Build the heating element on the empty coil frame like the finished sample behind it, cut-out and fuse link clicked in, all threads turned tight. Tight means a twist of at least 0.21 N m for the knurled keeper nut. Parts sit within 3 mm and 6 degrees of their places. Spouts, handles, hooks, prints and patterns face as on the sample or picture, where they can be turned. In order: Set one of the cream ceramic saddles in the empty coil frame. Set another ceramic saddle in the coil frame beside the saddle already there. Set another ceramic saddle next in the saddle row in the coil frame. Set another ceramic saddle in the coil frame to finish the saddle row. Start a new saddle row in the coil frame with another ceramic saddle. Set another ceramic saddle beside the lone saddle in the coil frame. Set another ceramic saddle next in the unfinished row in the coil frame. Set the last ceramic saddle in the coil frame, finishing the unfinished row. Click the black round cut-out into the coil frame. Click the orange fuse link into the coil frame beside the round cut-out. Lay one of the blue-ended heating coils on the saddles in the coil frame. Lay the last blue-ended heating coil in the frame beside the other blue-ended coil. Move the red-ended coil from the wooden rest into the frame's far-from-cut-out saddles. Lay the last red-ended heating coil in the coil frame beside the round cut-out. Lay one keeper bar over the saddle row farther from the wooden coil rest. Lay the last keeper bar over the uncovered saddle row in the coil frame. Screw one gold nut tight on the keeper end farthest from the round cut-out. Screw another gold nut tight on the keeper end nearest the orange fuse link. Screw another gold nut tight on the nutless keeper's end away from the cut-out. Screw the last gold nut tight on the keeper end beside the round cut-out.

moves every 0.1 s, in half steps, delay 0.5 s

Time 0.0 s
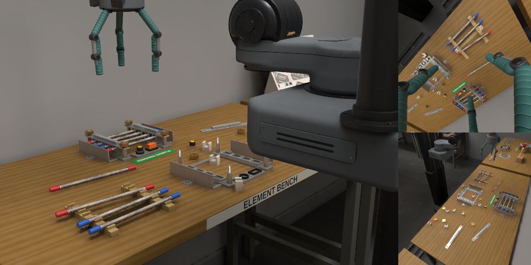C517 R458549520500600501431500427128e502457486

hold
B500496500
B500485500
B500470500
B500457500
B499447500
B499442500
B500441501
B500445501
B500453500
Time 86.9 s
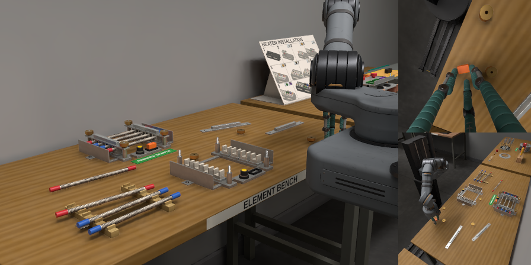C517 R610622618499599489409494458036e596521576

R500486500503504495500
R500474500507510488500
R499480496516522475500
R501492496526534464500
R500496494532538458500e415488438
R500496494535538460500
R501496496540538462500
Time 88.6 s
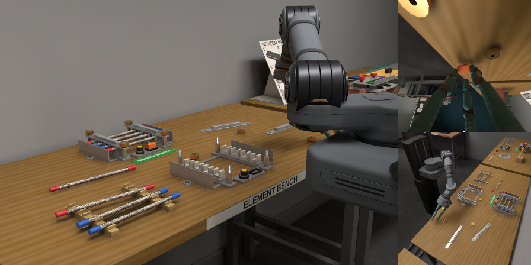C517 R610616615565566536426549546035e560531542

hold
R500500500
hold
hold
R500504500
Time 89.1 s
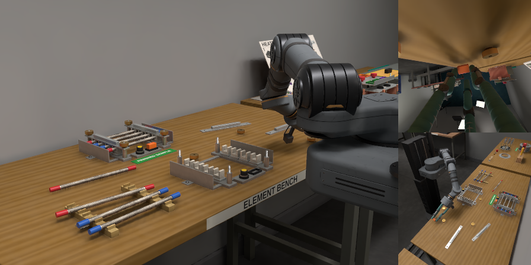C517 R610618615575550544435543563035e556543537

R500508500
R500510500
R500508500
R500500500
hold
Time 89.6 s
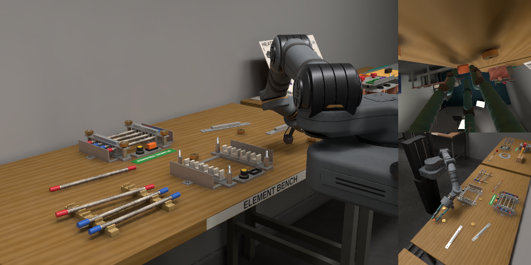C517 R610618615575550543435543562035e556543538

hold
hold
hold
hold
R500500500500500500510
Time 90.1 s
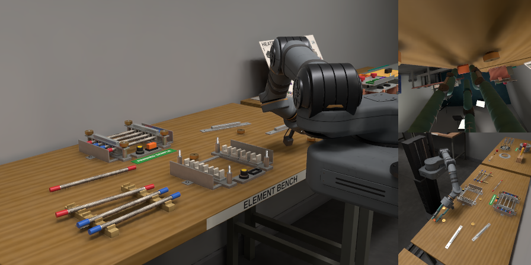C517 R610619615575550543435543562035e556544538

hold
hold
hold
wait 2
R500474500500500500487
R500448500498500501500
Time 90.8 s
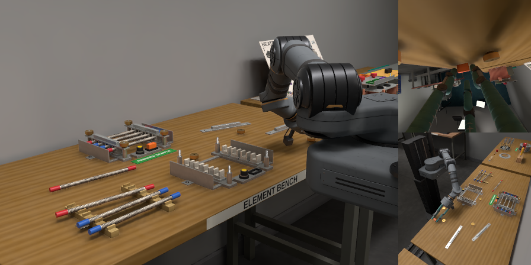C517 R610619615575550543435543562046e556544538

R500434500488496503500
R502436499476488504500
R501458502458476507500
R501486502444466509500
R501502504439460512500
R501506504440454516500
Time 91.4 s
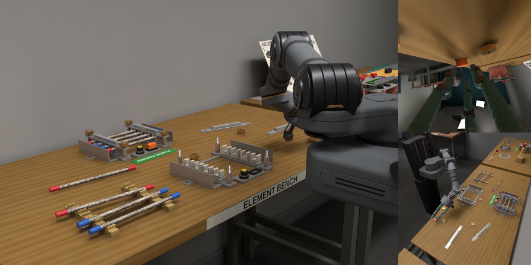C517 R609612615574551543434544561034e557536536

R501506504443450517500
R501504502446446521500
R501504502450444524500
R501504502453442525500
R498504501458440528500
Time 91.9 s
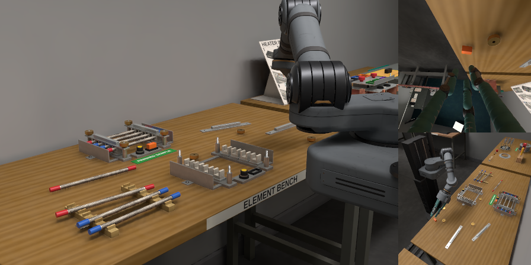C517 R610605615559573534419556517033e563514543

R499504502463438531500
R499506502469438531500
R498510501473442532500
R498528501482460526500
R498544501492478515500
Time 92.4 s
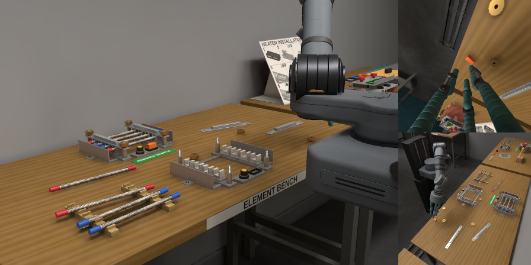C517 R610605615530594517420534451033e579503556

R496544501
R498532501
R500516500
R501506498
hold
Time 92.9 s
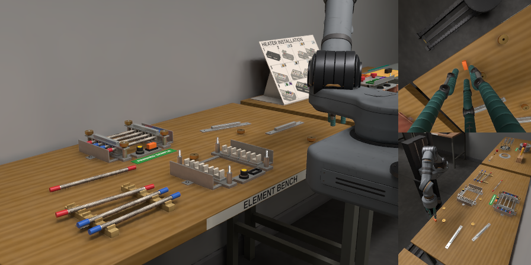C517 R610610616502600500448501415033e594507567

hold
hold
R501514502
R503530503
R502532501499502502500
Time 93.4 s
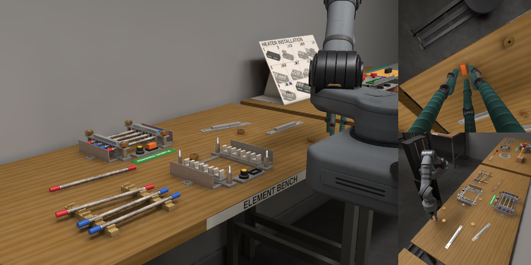C517 R609615616500600500450500414033e594509569

R502522499
R500512500500500500500
hold
hold
hold
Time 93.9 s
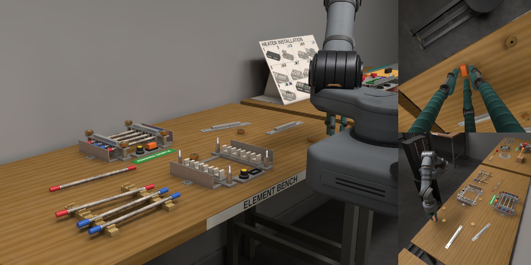C517 R610619616500600500450500414033e595512571

R500500500500500500468
hold
R500500500
hold
hold
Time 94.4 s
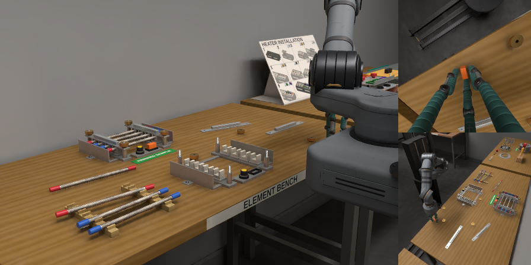C517 R610622616500600500449500414033e595513571

hold
hold
hold
hold
hold
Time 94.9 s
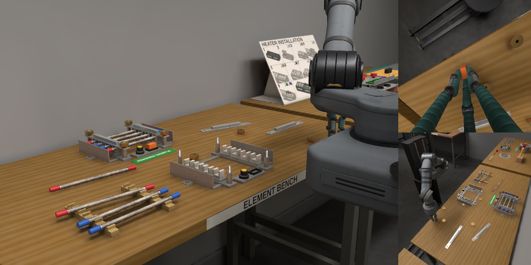C517 R610622616500600500449500414018e595513571

R500476500
R499450498
R495422495500502500500e486466473
R489410489500506500500
R465428468500518500500
R442458447498530501500
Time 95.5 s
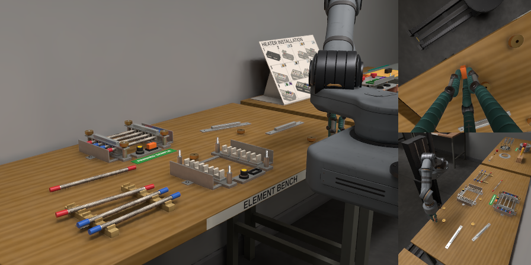C517 R610620616500600500449500414017e595512570

R424482431498538501500
R415494421498542501500
R411500416498544501500
R411500416498546501500
R412500418496546501500
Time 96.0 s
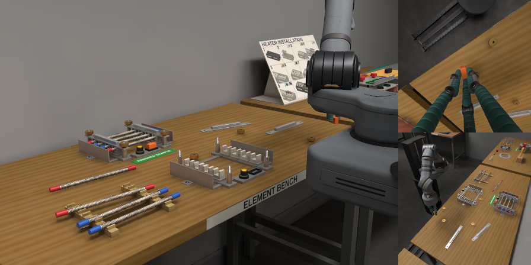C517 R603602610500600501439501421017e588500559

R412500418496544501500
R412500418498544501500
R414500417498546501500
R414500417498546501500
R412500420498546501500
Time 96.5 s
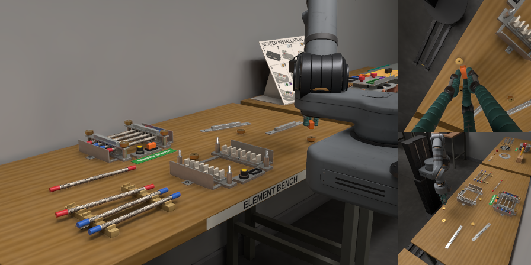C517 R579601588499600501412500453017e571491541

R412500420498546501500
R415502421498544501500
R430518432498536501500
R447536450498528501500
R470554475501516502500
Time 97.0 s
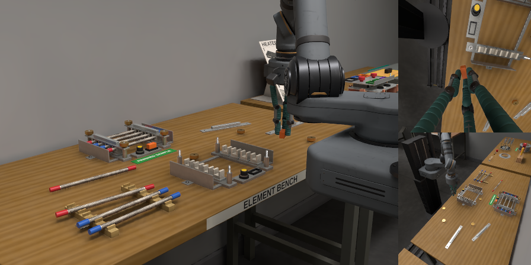C517 R555601566499600501400499494017e557487522

R492562492
R500550500
R502530501
R502514499
hold
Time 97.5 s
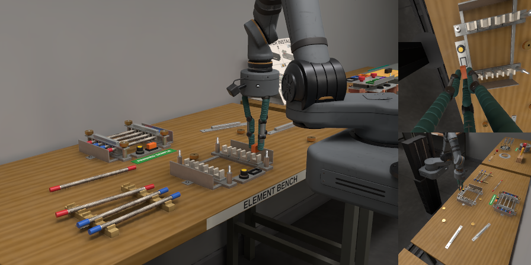C517 R538608550500600501403500523017e548488514

R500500500500500500500
hold
hold
hold
hold
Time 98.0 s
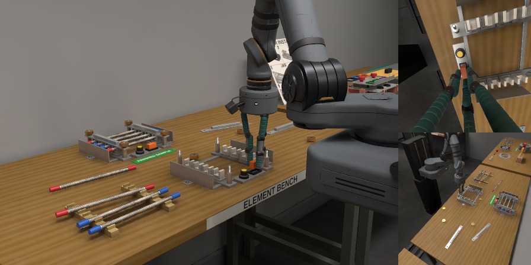C517 R538616550499600501403499523017e547492520

R501502502504500501500
R501506504511500503500
R502508499514500505500
R502508499511500503500
R501508498
R499506496
R499502496
R498502494
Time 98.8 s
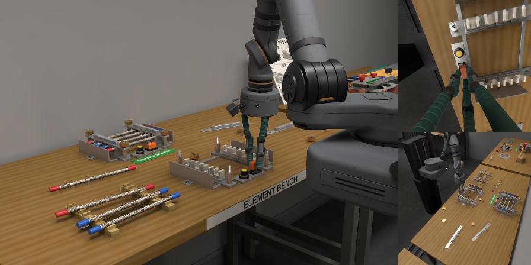C517 R538617550497600507403495523017e547492518

R499504496493500498500
R498506501486500495500
R499506504486500495500
hold
hold
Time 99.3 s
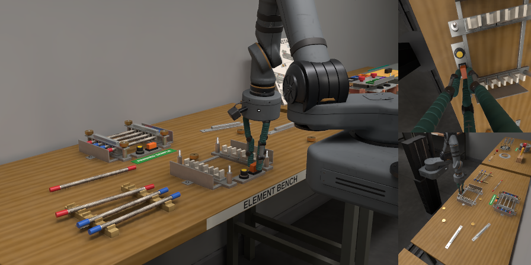C517 R538618550496599510403494523017e547492517

hold
hold
R500508500
R500516500
R500516500e497516505
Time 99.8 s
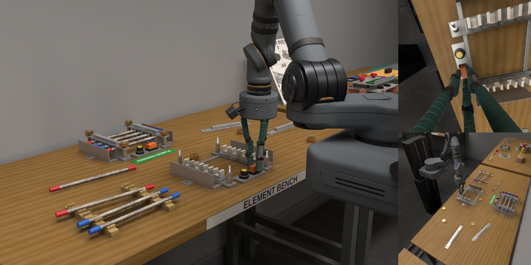C517 R538619550499600502403498523017e546493521

R500520500
R500522500
hold
hold
R500524500
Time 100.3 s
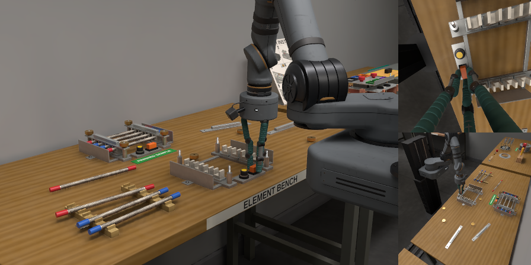C517 R538620550499600502403498523017e546494522

R500526500
R500528500
hold
hold
hold
R500528500
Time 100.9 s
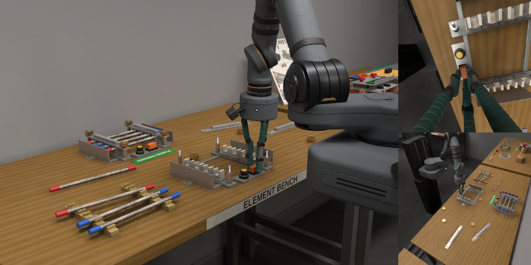C517 R538620550498600502403498523017e546495521

hold
hold
hold
R500516500
R500504500
R500500500
R500498500
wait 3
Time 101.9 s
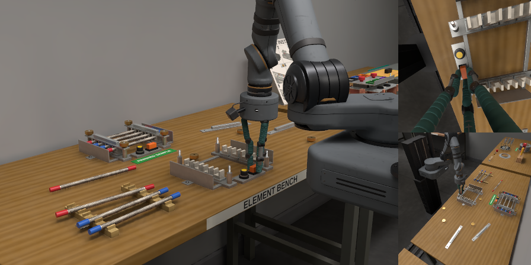C517 R538620550499600502403498523017e546494521

R500474500
R501446502500498500500
R510428514499488498500
R521426534499472498500
R543450567498446499500
R560480594498422499500
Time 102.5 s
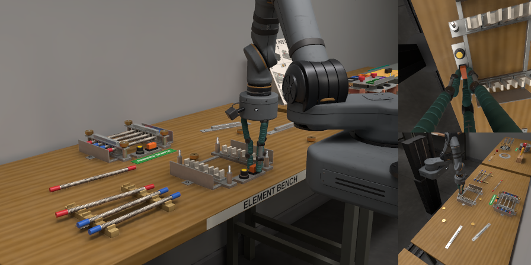C517 R538619550499600502403498523017e547493519

R569496610498410499500
R569500612500408500500
R571502609500406500500
R570506606500408500500
R557524588502424499500
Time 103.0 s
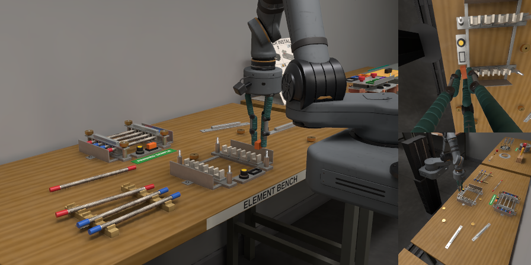C517 R545603560500600502400500493017e553488520

R540548564502444499500
R519566532502470499500
R505572509
R499558498
R497538497
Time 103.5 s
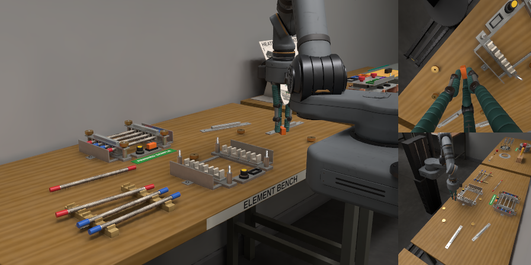C517 R564604589500600499439499420017e565494545

R498518499
hold
R499500498
hold
hold
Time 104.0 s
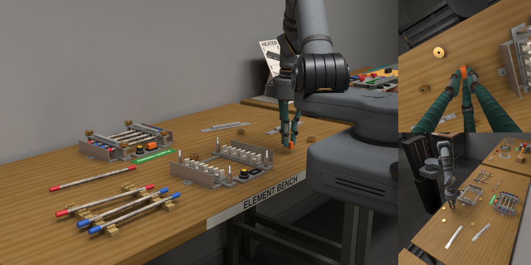C517 R568620595501600499456500410017e566503556

R500506500
R500510500
hold
R500500500
hold
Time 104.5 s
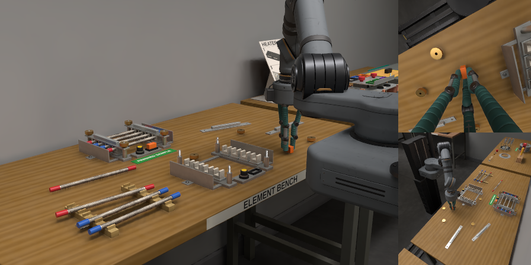C517 R568621595500600500455500410017e566503556

hold
hold
hold
hold
R500500500500500500512
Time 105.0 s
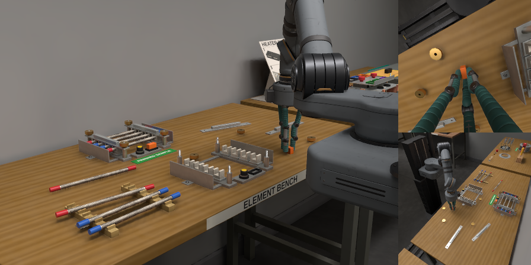C517 R568622595500600500455500410017e566504556

hold
hold
hold
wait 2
R500480500500502500517
R500462500499510502500
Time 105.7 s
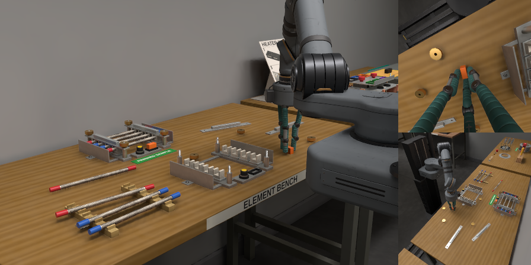C517 R568622595500600500455500410029e566504556

R500468500493538506500
R500484500490568509500
R500496500484586510500
R500498500482590511500
R500498500480590510500
R499498498477590506500
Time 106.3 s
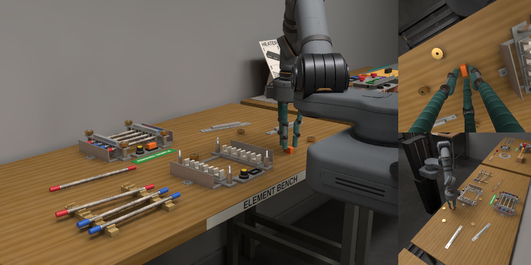C517 R568617595499600499449499414038e567501555

R500498500474588505500
R500496500472586503500
R499496498468586502500
R499498498465586499500
R500498500464586497500
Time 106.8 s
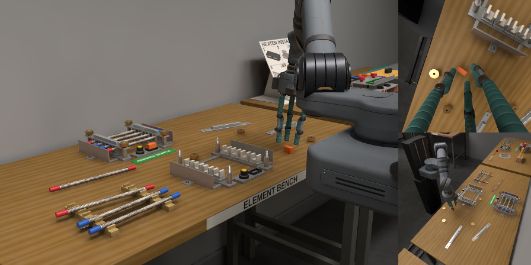C517 R568615595485598489404483479046e574504560

R500498500462584496500
R500496500457582495500
R500496500454580492500
R502498499454578490500
R499498498451576488500
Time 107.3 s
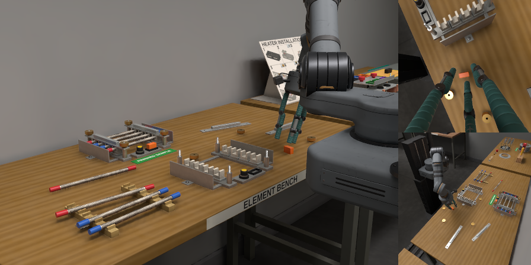C517 R568615595470593479421489561046e582509566

R499496498449576487500
R500496500446574485500
R502496499444572484500
R502496499442570484500
R500496500440568483500
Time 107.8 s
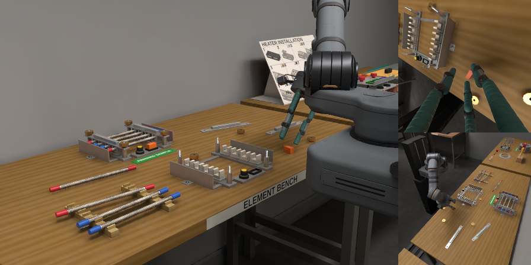C517 R568614594457585469486527595046e589516572

R500496500437566480500
R500496500434562478500
R502496499434560478500
R502496499434556478500
R500496500436550478500
